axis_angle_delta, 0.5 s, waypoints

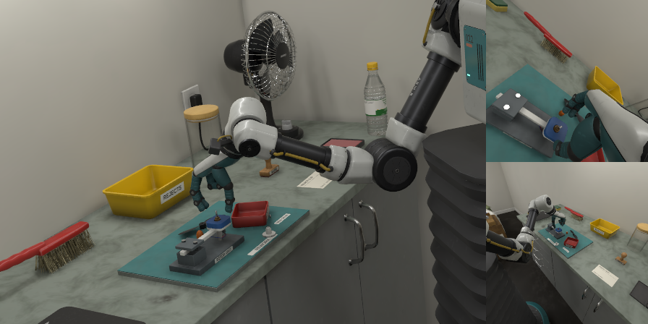R 549 -294 108, 0 0 -100, 74 -68 0, 50, tips 15 14 124, 24 79 125, 7 80 125, -10 40 66, -22 39 59. Base. Camera 709 1344 742, -13 -94 -31, -97 18 -14

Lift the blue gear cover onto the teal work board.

position: 0.0 0.0 -3.1; gripper: 5.0; thumb: 0.0 0.0 0.0; ring: 0.0 0.0 0.0; little: 0.0 0.0 0.0
base: 0.0 0.0 0.0
